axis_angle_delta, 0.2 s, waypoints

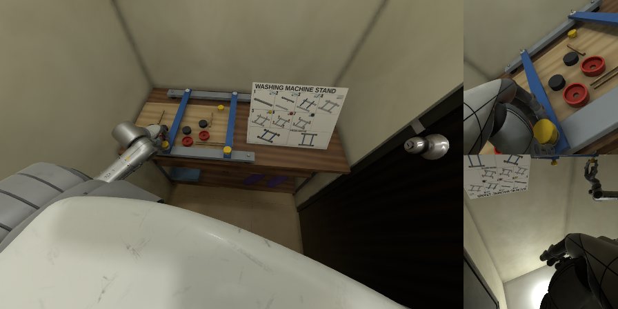R 79 -289 193, 44 -35 82, 52 85 9, 104, tips 9 -10 133, 25 112 135, 7 113 135, -11 113 131. L 408 494 84, 0 0 -100, -95 -33 0, 33, tips 15 -26 134, 26 -75 135, 7 -76 135, -11 -44 63. Base. Camera 112 29 718, 49 20 -85, 38 -93 0

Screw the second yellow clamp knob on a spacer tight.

right position: 0.0 -0.1 0.0; thumb: 0.0 0.0 0.0; index: 0.0 0.0 0.0; middle: 0.0 0.0 0.0; ring: 0.0 0.0 0.0
left position: 0.0 -0.2 0.1; rotation: 0.01 0.01 1.00 29.4; gripper: 4.0; thumb: 0.0 0.3 0.0; index: 0.0 -0.3 0.0; middle: 0.0 -0.3 0.0; ring: 0.0 0.0 0.0
base: 0.0 0.0 0.0
